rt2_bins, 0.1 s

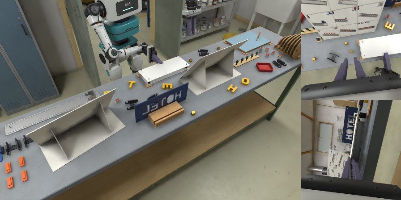R 513 -16 36, 97 -23 1, 1 0 -100, 4. L 584 221 217, 20 -5 -98, -22 -98 0, 24. Base. Camera 1386 -936 940, -51 48 -71, 69 73 -1

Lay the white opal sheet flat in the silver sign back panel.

0 128 128 128 128 128 128 227 128 128 128 128 128 128 206 128 128 128
